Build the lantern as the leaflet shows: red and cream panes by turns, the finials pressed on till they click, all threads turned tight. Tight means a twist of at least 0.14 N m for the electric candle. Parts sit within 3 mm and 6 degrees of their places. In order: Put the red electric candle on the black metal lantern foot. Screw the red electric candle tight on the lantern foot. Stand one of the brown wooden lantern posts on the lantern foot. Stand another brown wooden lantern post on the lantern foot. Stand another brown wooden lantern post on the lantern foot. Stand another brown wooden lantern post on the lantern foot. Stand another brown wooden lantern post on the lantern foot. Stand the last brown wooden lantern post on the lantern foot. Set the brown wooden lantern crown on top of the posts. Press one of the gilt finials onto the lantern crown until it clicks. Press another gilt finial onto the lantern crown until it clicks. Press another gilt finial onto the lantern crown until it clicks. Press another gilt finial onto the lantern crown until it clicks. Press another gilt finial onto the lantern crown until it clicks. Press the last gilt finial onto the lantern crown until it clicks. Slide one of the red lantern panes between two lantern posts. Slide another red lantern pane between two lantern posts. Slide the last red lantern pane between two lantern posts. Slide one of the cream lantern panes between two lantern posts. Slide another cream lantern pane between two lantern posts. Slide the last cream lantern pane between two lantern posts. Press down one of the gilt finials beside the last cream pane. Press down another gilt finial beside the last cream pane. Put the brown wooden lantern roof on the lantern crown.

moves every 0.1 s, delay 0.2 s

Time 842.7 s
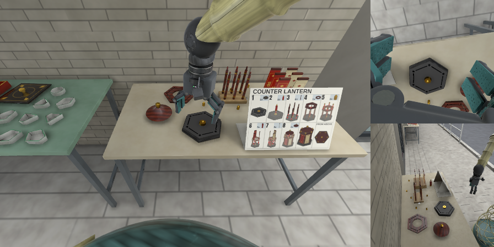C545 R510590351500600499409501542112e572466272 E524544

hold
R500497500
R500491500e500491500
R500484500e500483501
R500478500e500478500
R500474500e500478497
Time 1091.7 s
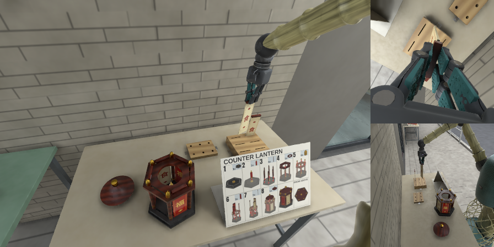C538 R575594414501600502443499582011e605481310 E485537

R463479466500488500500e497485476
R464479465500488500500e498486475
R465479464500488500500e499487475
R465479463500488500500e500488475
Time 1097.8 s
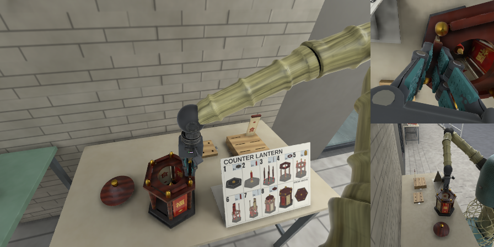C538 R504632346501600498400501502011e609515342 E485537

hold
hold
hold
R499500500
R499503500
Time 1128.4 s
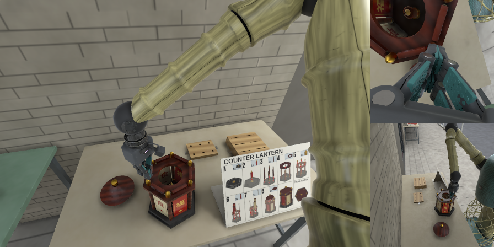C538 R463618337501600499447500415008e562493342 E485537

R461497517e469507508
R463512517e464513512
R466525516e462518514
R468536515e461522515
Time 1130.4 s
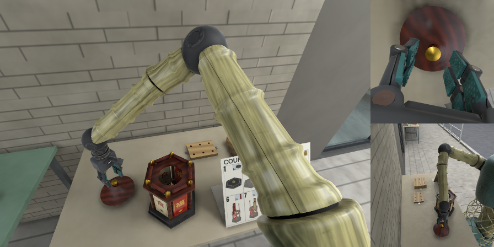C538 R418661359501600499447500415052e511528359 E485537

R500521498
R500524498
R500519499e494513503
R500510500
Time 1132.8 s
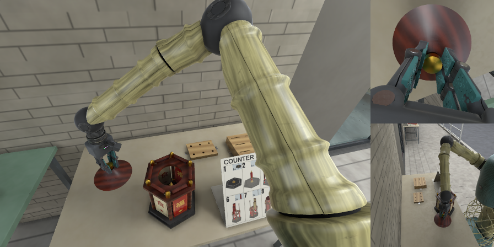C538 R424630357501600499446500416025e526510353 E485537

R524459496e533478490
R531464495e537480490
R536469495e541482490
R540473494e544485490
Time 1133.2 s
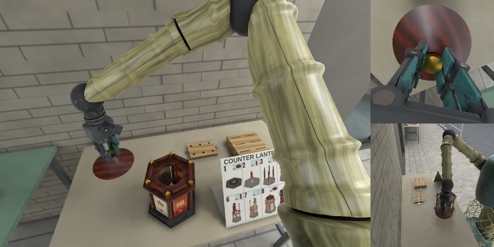C538 R432614356500600499446500416025e541501348 E485537

R545476493e548486489
R548479492e550489487
R549480492e551491486
R548482492e551494486
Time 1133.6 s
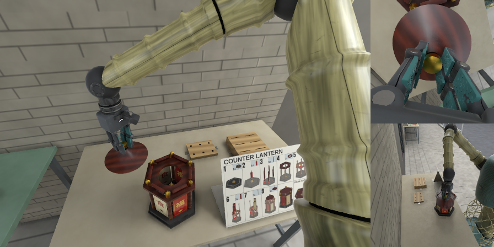C538 R450603353500600499446500416025e562494343 E485537

R546487493e548497486
R543494493e544501487
R539506494e537505492
R535518495e530508496
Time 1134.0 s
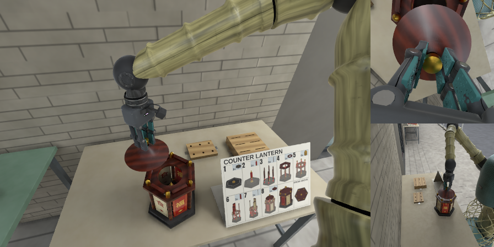C538 R471597349500600499446499416025e583493337 E485537

R525530496e516511503
R515536497e504511509
R506532499e496509510
R501523499e493506508
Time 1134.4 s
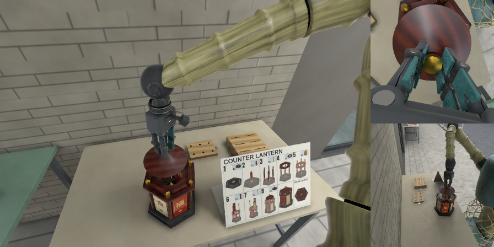C538 R484607347500600499446499416025e591497338 E485537

R500511499e496504505
R500503499
hold
R500499500
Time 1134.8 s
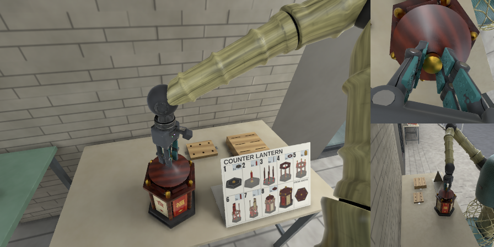C538 R485616347501600499446499416025e589500340 E485537

hold
R500504500
R500510500
R500511500
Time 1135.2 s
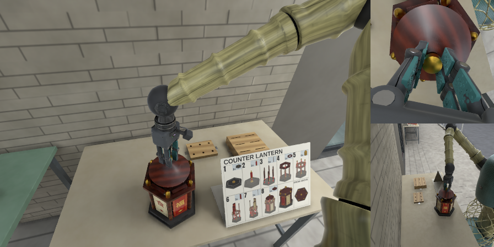C538 R485617347501600499446500416025e589500341 E485537

R499509499
R499504499
hold
R500501500
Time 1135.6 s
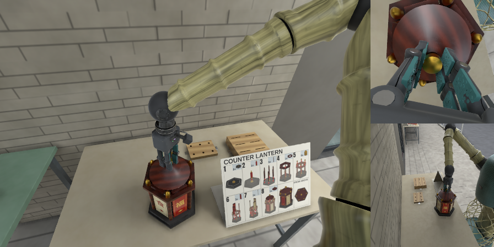C538 R485620347501600499446499416025e587500342 E485537

hold
hold
R500500500
R500500500500500500527
hold
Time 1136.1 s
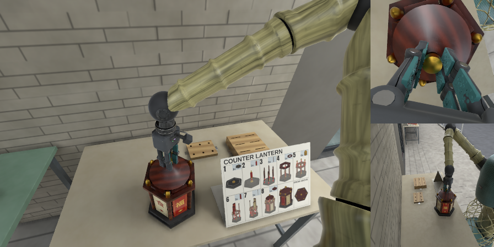C538 R485620347501600499446499416025e587500342 E485537

hold
hold
hold
hold
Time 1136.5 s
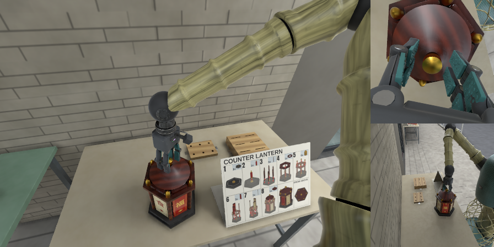C538 R485620347501600499446499416052e587500342 E485537

R499484499500500500528e507496494
R499466499e513491487
R500456499e515488483
R500455500e514488483
R499463500e511491486
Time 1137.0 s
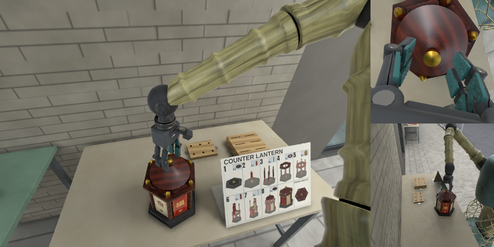C538 R485610347500600499446499416080e592497337 E485537

R499474500e507494491
R499486500e503497496
hold
hold
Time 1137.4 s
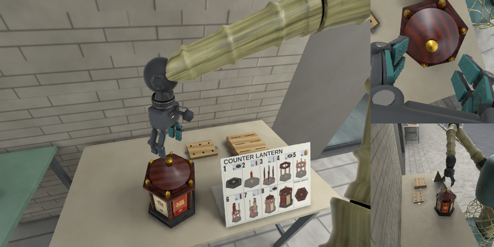C538 R485596347500600499446499416080e596494332 E485537

hold
R500500500
hold
hold
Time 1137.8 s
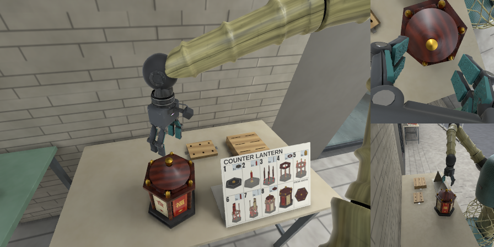C538 R485596347501600499446499416080e595494332 E485537

hold
hold
hold
hold
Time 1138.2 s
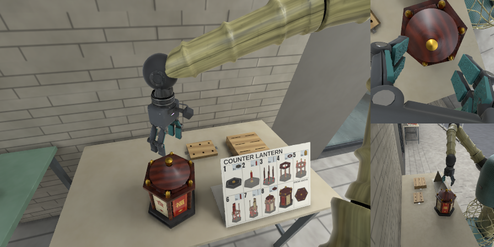C538 R485596347501600499446499416080e596494332 E485537

hold
hold
hold
hold
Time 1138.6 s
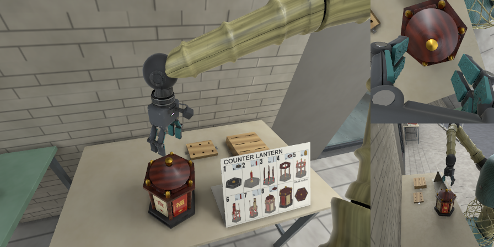C538 R485596347501600499446499416080e595494333 E485537

done
